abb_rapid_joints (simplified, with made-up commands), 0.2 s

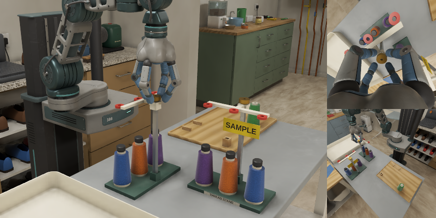R joints 76 -69 24 65 -20 90 3, 522 -194 1085, 0 0 -100, 99 15 0, 39, tips 0 -29 157, 29 0 157, 0 29 157, -29 0 157. Torso joints 572. Base. Camera 1131 -1015 1398, -55 77 -33, 81 58 1
MoveAbsJ [76.5,-68.8,24.4,65.0,-19.6,90.5,3.1], v10, fine, tool0;
g_MoveTo 39.2;
Set_thumb [0.0,-29.2,157.4];
Set_index [28.7,0.0,156.9];
Set_middle [0.0,29.0,157.4];
Set_ring [-29.2,0.0,157.0];
Set_torso [571.8];
Set_base [0.0,0.0,0.0];

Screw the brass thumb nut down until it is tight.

MoveAbsJ [71.9,-61.3,23.1,67.2,-32.5,90.0,-16.8], v150, fine, tool0;
Set_index [28.8,0.0,156.9];
Set_middle [0.0,28.9,157.4];
Set_ring [-29.3,0.0,156.9];
